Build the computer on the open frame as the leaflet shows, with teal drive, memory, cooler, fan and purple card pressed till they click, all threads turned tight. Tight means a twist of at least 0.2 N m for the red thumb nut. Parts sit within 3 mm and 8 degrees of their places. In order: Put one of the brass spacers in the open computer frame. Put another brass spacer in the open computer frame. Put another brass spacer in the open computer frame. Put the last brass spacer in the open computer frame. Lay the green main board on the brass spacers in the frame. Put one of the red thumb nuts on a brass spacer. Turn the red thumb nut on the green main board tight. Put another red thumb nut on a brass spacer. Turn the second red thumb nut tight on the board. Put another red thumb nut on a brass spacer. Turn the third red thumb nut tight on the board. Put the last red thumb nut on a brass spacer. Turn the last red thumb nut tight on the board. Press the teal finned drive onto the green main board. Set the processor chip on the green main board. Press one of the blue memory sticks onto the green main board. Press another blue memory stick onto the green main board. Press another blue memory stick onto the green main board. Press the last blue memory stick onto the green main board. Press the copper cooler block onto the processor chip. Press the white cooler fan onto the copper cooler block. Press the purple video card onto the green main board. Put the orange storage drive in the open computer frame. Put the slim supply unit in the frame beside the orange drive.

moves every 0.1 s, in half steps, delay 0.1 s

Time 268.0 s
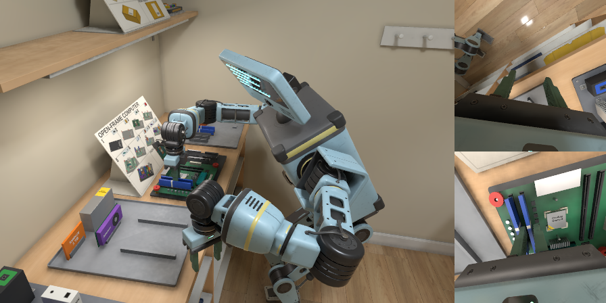C530 R453684512500600501521499598013e479638585 L489672399499600500418499442058e559631370

R508460564
R511476598
R513490615500498500500
R513500620501498498511
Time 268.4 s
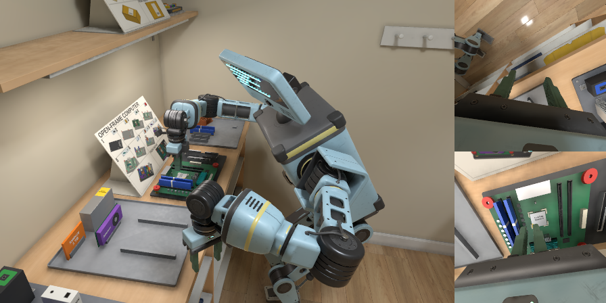C530 R454677524500600501521499598013e481636596 L489672399499600500418499442058e559631370

R515504621
R515504621e552502603
R514504622500498500500
R514504622
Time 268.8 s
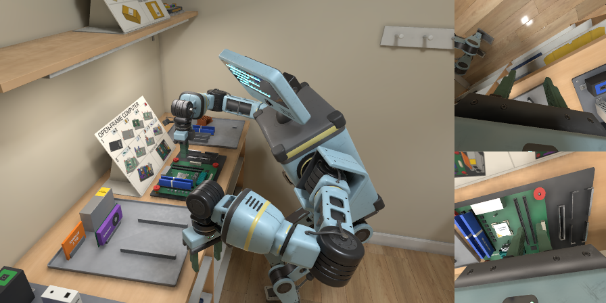C530 R458677554500600501520499598024e494637624 L488671399499600500418499442058e559630370

R515504621
R515502621
R515504621
R515504621501498498500
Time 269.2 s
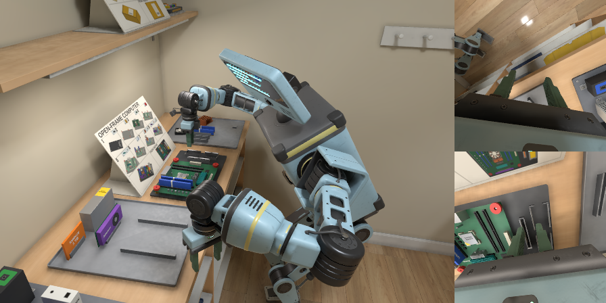C530 R461678577500600500520500598024e506639638 L489672399499600500418499442058e559631370

R512504621
R512504621
R515504621
R513504620500498500500
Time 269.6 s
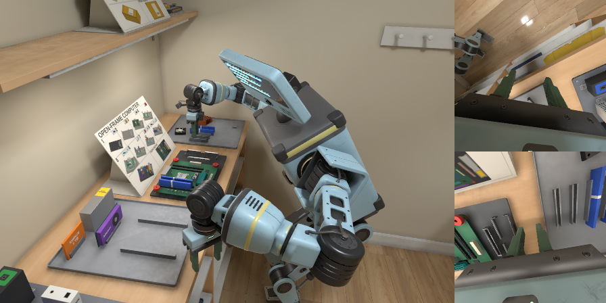C530 R464679603501600500519499598024e523640650 L489672399499600500418499442058e559631370

R513504620
R511510614
R510520600
R507526573502500501500
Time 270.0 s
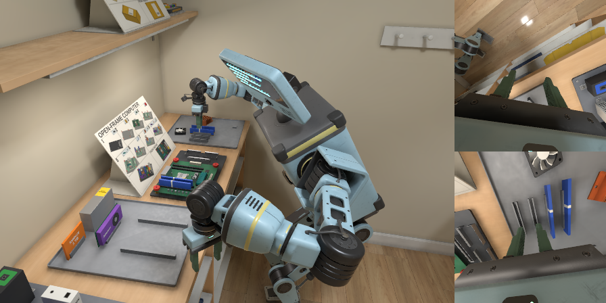C530 R467680629501600500518500598024e538639656 L489671399499600500418499442058e559631370

R503530539
R499524513
hold
R500502500
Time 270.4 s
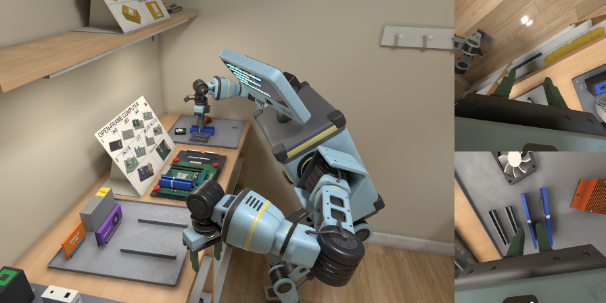C530 R468686639501600501518499598024e543639657 L489672399499600500418499442058e559631370

hold
hold
R501510498
R501520498
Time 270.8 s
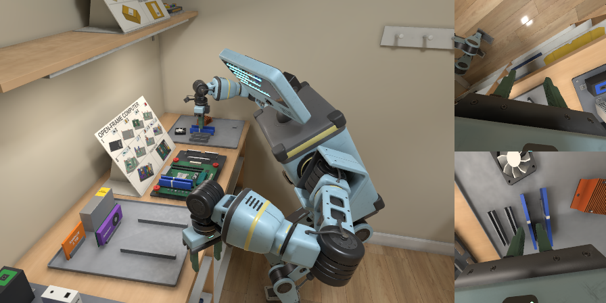C530 R468686639500600501518499598024e543639657 L489672399499600500418499442058e559631370

R500524500
R500524500
R500518500
R500510500
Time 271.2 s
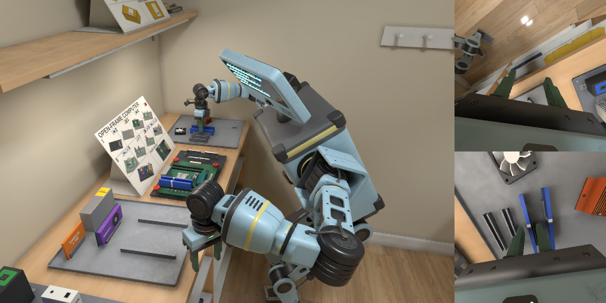C530 R468691639501600501518499598024e543639657 L489672399499600500418499442058e559631370

hold
hold
R498500499499500502476
hold
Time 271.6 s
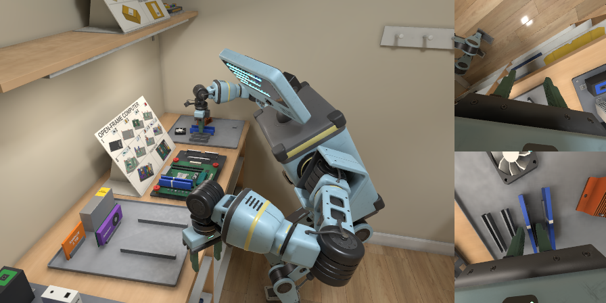C530 R468692639500600501518499598023e543640657 L489672399499600500418499442058e559631370

R500500500
hold
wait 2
R502478501
R501456494
